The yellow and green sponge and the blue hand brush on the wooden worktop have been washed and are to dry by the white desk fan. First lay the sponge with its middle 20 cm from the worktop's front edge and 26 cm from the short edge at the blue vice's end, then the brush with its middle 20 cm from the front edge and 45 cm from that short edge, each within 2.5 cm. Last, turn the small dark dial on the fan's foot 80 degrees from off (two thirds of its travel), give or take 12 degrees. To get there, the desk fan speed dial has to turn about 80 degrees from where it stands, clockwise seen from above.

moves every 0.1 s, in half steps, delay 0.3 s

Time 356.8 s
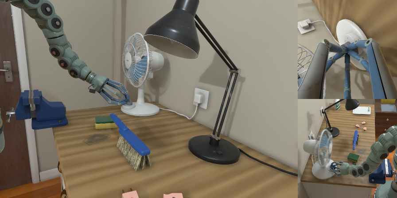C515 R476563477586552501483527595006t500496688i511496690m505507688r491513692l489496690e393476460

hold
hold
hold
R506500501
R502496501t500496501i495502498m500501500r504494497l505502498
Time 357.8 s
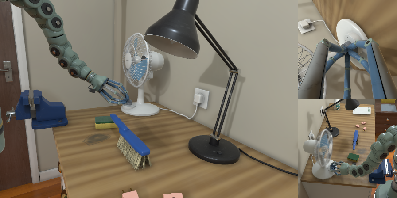C515 R476563477586552501483527595013t500488690i512496690m508510689r492512690l488496690e393475460

R497494501
R483486499r501499500
R463474499t500497500i503499500m502503500r499501500l498499500
R435462493t500492500i508497500m505507500r496506500l492498500
R414454492500502500500t500487500i513496500m508511500r492510500l487496500
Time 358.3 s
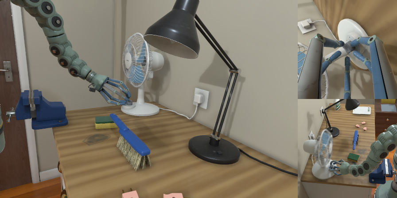C515 R476561477586552501483526595034t500477692i522493692m513518691r486520691l478493692e392472460

R407452492t500485500i515495500m510513500r491513500l485495500
R414456492
R435470493
R460480496
R481490498
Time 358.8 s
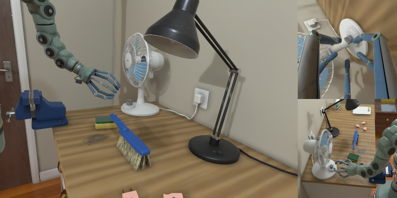C515 R459551476586551502482525595060t500463692i534489692m521529691r479529692l465489692e383461460

hold
hold
hold
hold
hold
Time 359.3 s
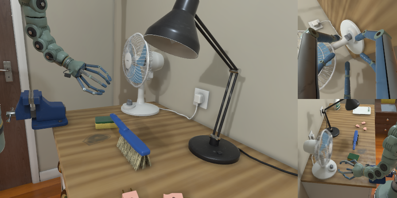C515 R449546475586551501483526595072t500458692i540487692m525534691r475534692l460487692e376456460

hold
hold
hold
hold
hold
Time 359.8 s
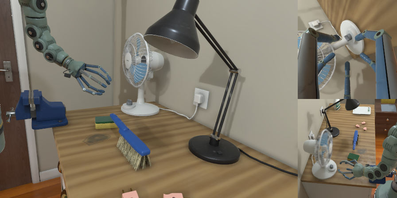C515 R449546475586551501484526595072t500458692i540487692m525534691r475534692l460487692e376456460

hold
hold
hold
hold
hold
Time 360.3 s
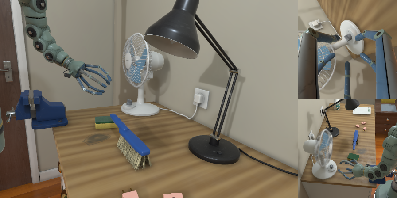C515 R449546475586551501484526595072t500458692i540487692m525534691r475534692l460487692e376456460

hold
hold
hold
hold
hold
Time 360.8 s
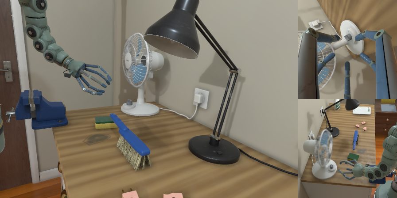C515 R449546475586551501484526595072t500458692i540487692m525534691r475534692l460487692e376456460

hold
hold
hold
hold
hold
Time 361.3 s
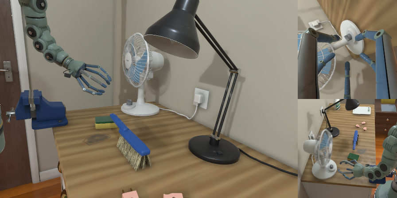C515 R449546475586551501484526595072t500458692i540487692m525534691r475534692l460487692e376456460

hold
hold
hold
hold
hold
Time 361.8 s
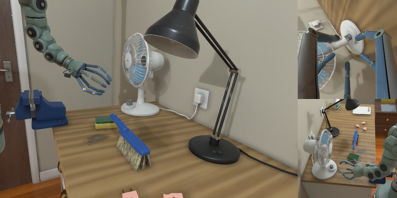C515 R449546475586551501484526595072t500458692i540487692m525534691r475534692l460487692e376456460

hold
hold
hold
hold
hold
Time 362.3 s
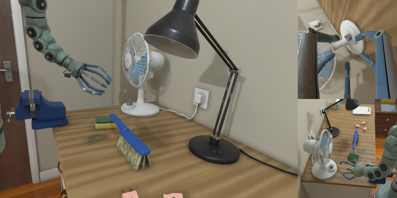C515 R449546475586551501484526595072t500458692i540487692m525534691r475534692l460487692e376456460

hold
hold
hold
hold
hold
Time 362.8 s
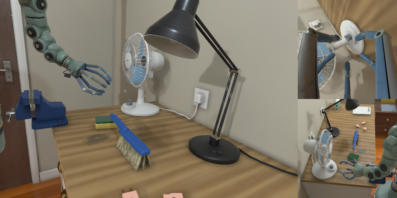C515 R449546475586551501484526595072t500458692i540487692m525534691r475534692l460487692e376456460

hold
hold
hold
hold
hold
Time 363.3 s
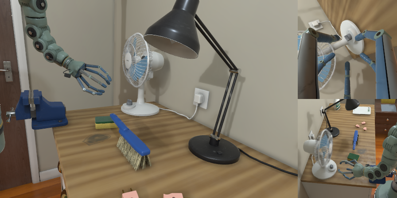C515 R449546475586551501484526595072t500458692i540487692m525534691r475534692l460487692e376456460

hold
hold
hold
hold
hold
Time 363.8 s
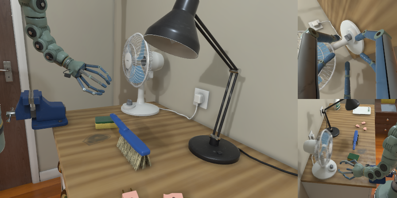C515 R449546475586551501484526595072t500458692i540487692m525534691r475534692l460487692e376456460

hold
hold
hold
hold
hold
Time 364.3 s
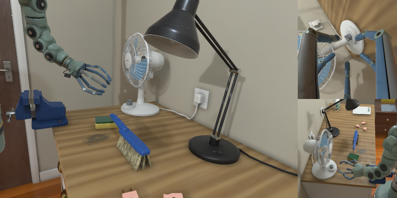C515 R449546475586551501484526595072t500458692i540487692m525534691r475534692l460487692e376456460

hold
hold
hold
hold
hold
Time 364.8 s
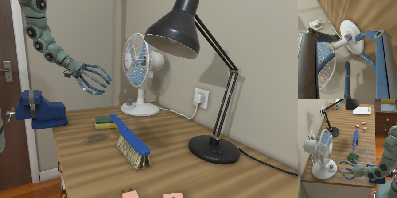C515 R449546475586551501484526595072t500458692i540487692m525534691r475534692l460487692e376456460

hold
hold
hold
hold
hold
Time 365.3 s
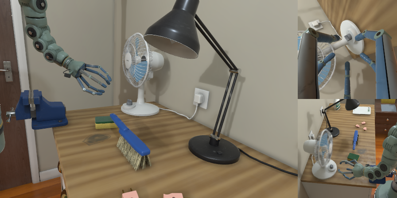C515 R449546475586551501484526595072t500458692i540487692m525534691r475534692l460487692e376456460

hold
hold
hold
hold
hold
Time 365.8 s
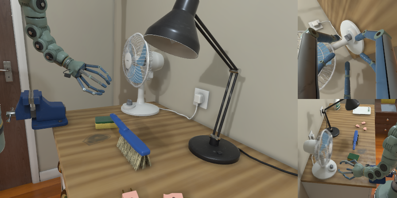C515 R449546475586551501484526595072t500458692i540487692m525534691r475534692l460487692e376456460

hold
hold
hold
hold
hold
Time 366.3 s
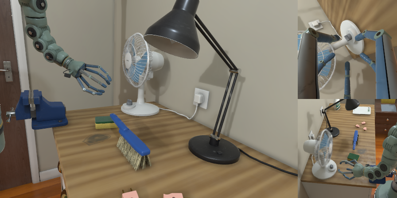C515 R449546475586551501484526595072t500458692i540487692m525534691r475534692l460487692e376456460

done
